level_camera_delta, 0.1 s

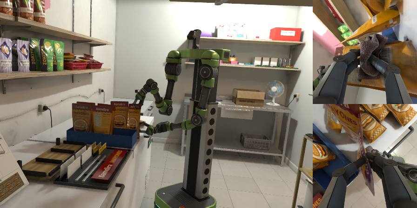R -142 383 2007, -29 91 30, 73 0 69, 0, tips 0 -7 146, 12 9 149, -12 9 149. L -127 543 2041, -94 -33 -4, -25 80 -55, 0, tips 0 11 145, 12 -8 148, -12 -6 147. Base. Camera 1477, 1 17 99, 100 -6 0

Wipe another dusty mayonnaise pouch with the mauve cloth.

R500499500t500520490i500481491m500480490 L512512489501503499499t500479489i500521489m500519491 B500500500
